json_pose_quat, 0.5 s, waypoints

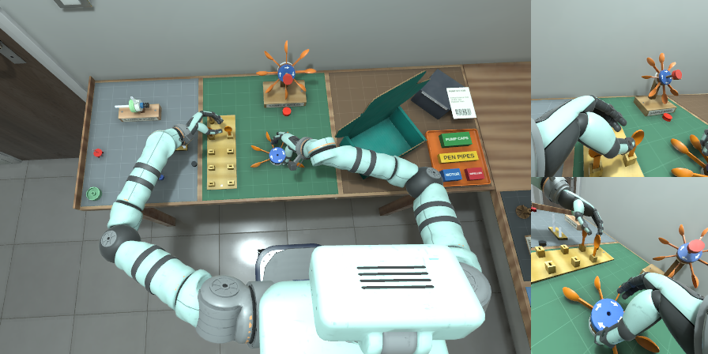R 498 87 51, -14 37 -92, 94 34 0, 66, tips 13 0 105, 18 79 105, 3 79 106. L 583 277 90, -1 -82 -58, -100 0 2, 21, tips 13 -22 104, 18 -56 105, 3 -56 105. Base. Camera 161 147 967, 27 -1 -96, -5 -100 0
{"right": {"position": [0.498, 0.087, 0.051], "rotation": [0.165, -0.562, -0.803, -0.113], "gripper": 0.066, "thumb": [0.013, 0.000, 0.105], "index": [0.018, 0.079, 0.105], "middle": [0.003, 0.079, 0.106]}, "left": {"position": [0.583, 0.277, 0.090], "rotation": [0.333, 0.632, -0.624, 0.318], "gripper": 0.021, "thumb": [0.013, -0.022, 0.104], "index": [0.018, -0.056, 0.105], "middle": [0.003, -0.056, 0.105]}, "base": [0.000, 0.000, 0.000]}

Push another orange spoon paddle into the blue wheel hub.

{"right": {"position": [0.497, 0.087, 0.037], "rotation": [0.165, -0.550, -0.811, -0.112], "gripper": 0.062, "thumb": [0.013, 0.003, 0.105], "index": [0.018, 0.075, 0.105], "middle": [0.004, 0.075, 0.106]}, "left": {"position": [0.583, 0.262, 0.079], "rotation": [0.332, 0.627, -0.629, 0.318], "gripper": 0.018, "thumb": [0.012, -0.024, 0.105], "index": [0.018, -0.052, 0.105], "middle": [0.003, -0.053, 0.106]}, "base": [0.001, -0.001, 0.000]}
